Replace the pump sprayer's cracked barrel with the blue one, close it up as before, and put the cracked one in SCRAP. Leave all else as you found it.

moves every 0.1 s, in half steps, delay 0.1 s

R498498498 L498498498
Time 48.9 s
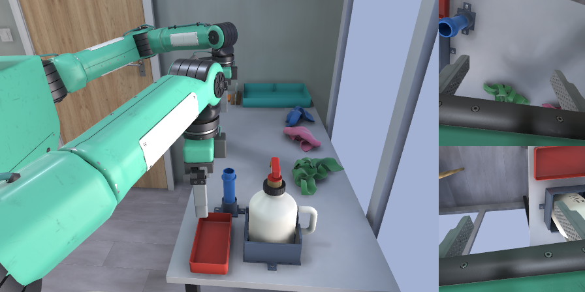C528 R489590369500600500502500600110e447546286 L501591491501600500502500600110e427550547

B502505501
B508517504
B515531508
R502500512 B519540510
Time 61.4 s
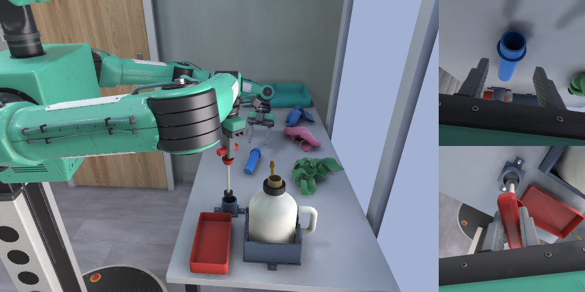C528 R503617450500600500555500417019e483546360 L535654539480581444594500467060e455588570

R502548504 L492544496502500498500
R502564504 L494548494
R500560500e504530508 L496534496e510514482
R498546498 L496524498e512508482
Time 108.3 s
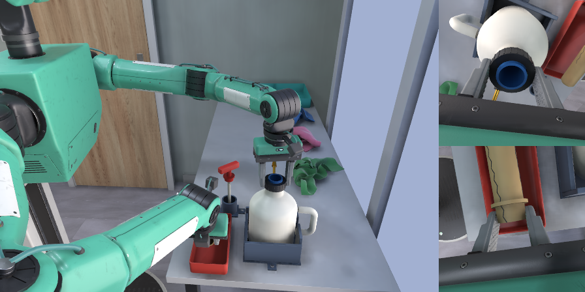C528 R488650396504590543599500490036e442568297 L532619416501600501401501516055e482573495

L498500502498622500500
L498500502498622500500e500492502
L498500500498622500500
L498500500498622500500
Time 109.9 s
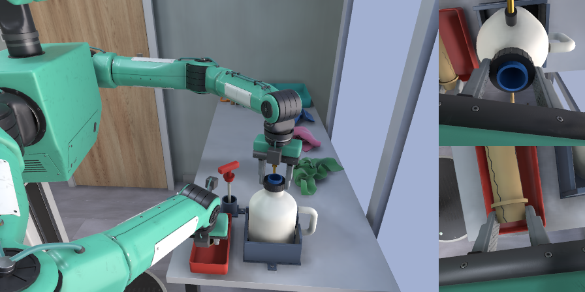C528 R488650396504590543599500490036e442568297 L532619416499600500588501453055e483568495

L498500502498622502500
L498502502498622500500
L498502502498622500500e498498498
L498502502498622500500
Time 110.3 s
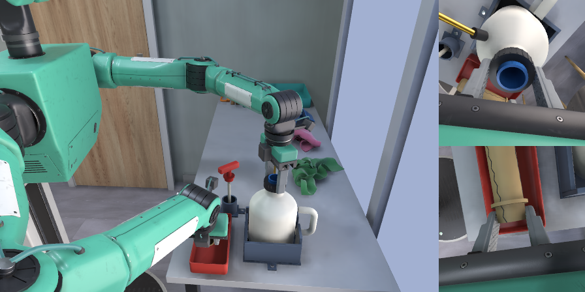C528 R488650396504590543599500490036e442568297 L532619416499600501507501400055e483567495

L498502502498622500500
L498500502498614500500e500498498
L498500502498572500500
L498500502498528500500
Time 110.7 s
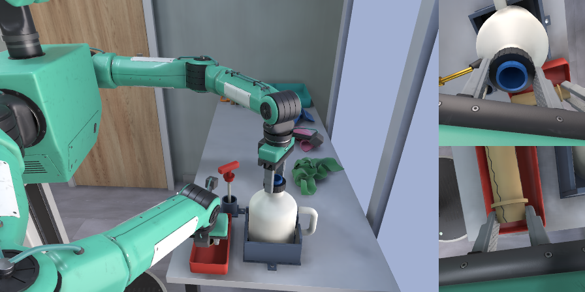C528 R488650396504590543599500490036e442568297 L532620416501600502431502428055e483566495

hold
hold
L498500502498500500517
hold
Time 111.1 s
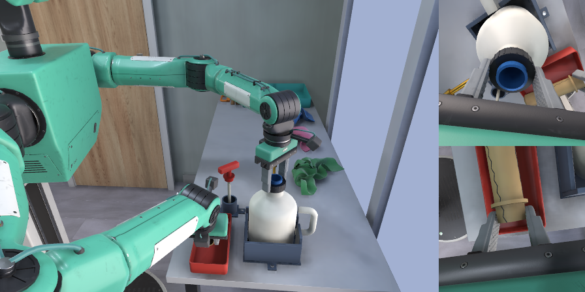C528 R488650396504590543599500490036e442568297 L532620416501600502427502432055e483566495

hold
L498496502500498500500
L496496502500490500500
L496498502500450500500
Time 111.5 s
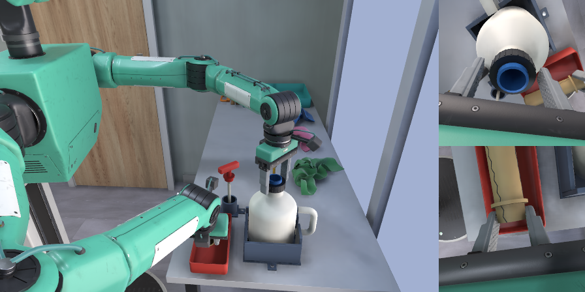C528 R488650396504590543599500490036e442568297 L532620416501600501427501431072e483566495

L498498502500406502500
L498498502500384502500e500504490
L498498502502378500500
L498498502502378500500
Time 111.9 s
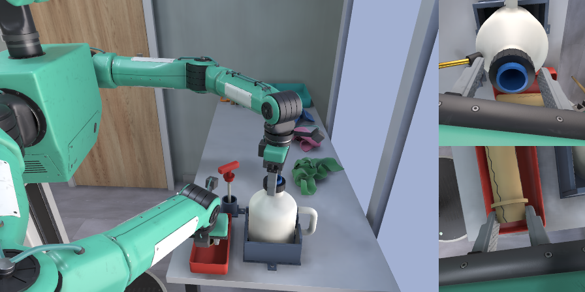C528 R488650396504590543599500490036e442568297 L532620416499600501486501401072e483567495

L496498502500378502500e500506494
L496498502500378502500
L498498502502378500500
L498498502502378500500e500506494
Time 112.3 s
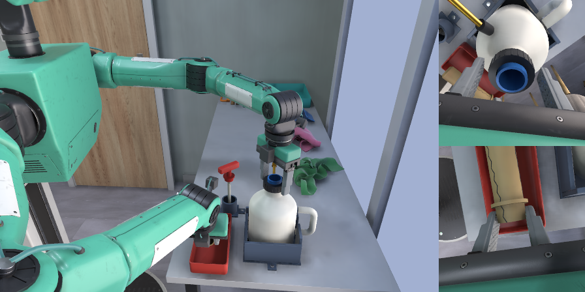C528 R488650396504590543599500490036e442568297 L532620416498600500569501428072e483569495

L498498502502378500500
L498498502500378502500e500502498
L496498502500380502500
L498496502500380500500
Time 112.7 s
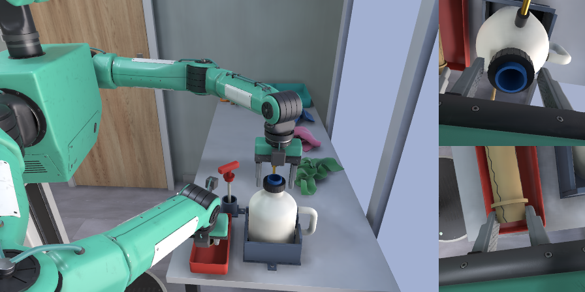C528 R488650396504590543599500490036e442568297 L532620416499600499600501509072e483569496

L496498502502378500500e500506494
L496498502502378502500
L498498502500378502500
L498498502500378500500e500504496
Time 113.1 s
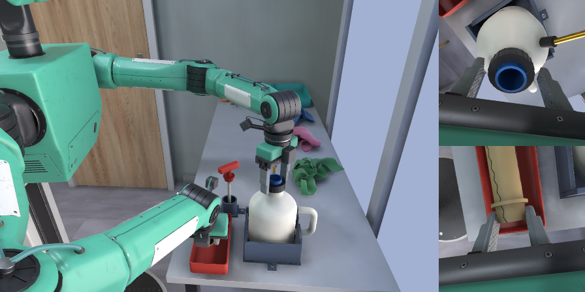C528 R488650396504590543599500490036e442568297 L532620416500600499555501584072e483571496

L498498502500378500500
L498496502500378500500
L498500502500388502471e498504494
L498498502500428502500
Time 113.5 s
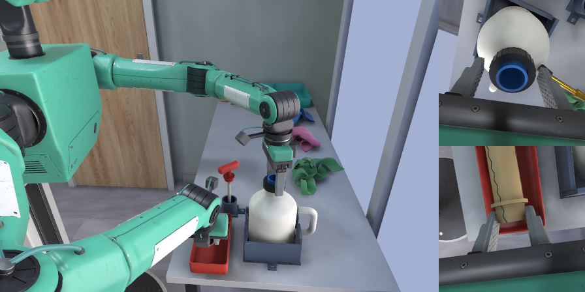C528 R488650396504590543599500490036e442568297 L532620416501600499469501595072e482571496

hold
hold
L496498502500508498500
L496498502500550498500
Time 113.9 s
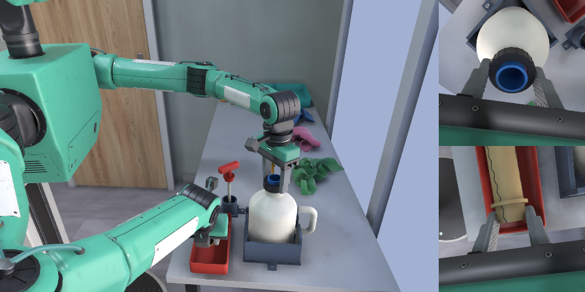C528 R488650396504590543599500490036e442568297 L532620416501600499450501587056e483571496

L496498502500596500500
L498498502500618500500
L498498502498620498500e502490494
L496498502498622498500
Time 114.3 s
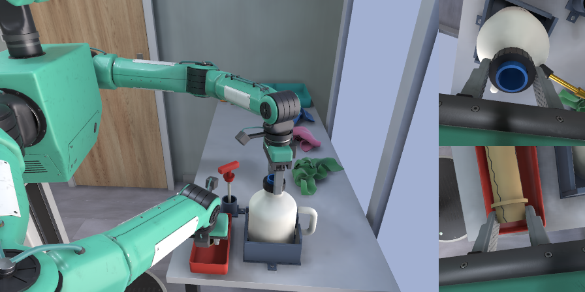C528 R488650396504590543599500490036e442568297 L532620416500600499516501599056e483570496

L496498502498622498500
L498498500498622498500
L498498502498622498500e500494494
L496498502496622498500
